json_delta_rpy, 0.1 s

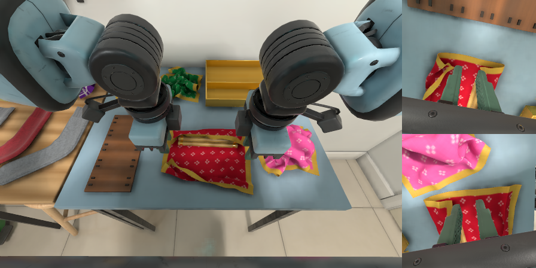R 430 -106 53, 7 0 -100, -100 2 -7, 22. L 445 80 54, 9 -1 -100, 100 -4 9, 22. Base. Head 0 54. Camera 242 0 370, 58 0 -81, 0 -100 0

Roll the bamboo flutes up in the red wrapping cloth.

{"right": {"position": {"x": -6.7, "y": 0.5, "z": -1.7}, "rotation": {"roll": 0.0, "pitch": 0.5, "yaw": -1.3}}, "left": {"position": {"x": -3.0, "y": -1.3, "z": -0.8}, "rotation": {"roll": 0.2, "pitch": 0.4, "yaw": -3.3}}}
